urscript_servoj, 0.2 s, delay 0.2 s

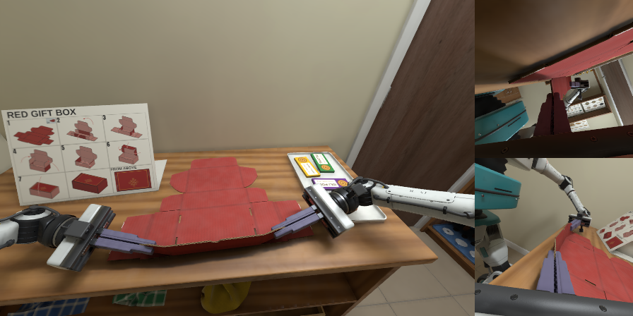R joints 75 62 -104 89 -10 69 -127, 396 -146 50, -20 96 -21, 95 24 21, 2. L joints 85 61 -117 87 -4 71 -132, 398 160 51, -21 -95 -22, 94 -26 21, 2. Torso joints 285. Base. Camera 157 -12 452, 81 -11 -57, -14 -99 0
servoj([1.3116, 1.0858, -1.8168, 1.5513, -0.1777, 1.2027, -2.2178]) # right
rq_move(251) # right
servoj([1.4816, 1.0597, -2.0465, 1.5115, -0.0749, 1.2452, -2.3049]) # left
rq_move(251) # left
set_torso([0.285])
set_base([0.000, 0.000, 0.0000])

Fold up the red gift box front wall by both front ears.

servoj([1.2623, 1.2770, -1.8394, 1.8250, -0.0487, 0.8559, -1.9623]) # right
rq_move(255) # right
servoj([1.4566, 1.2601, -2.0743, 1.8043, 0.0531, 0.8876, -2.0519]) # left
rq_move(255) # left
set_base([0.000, 0.000, -0.0003])
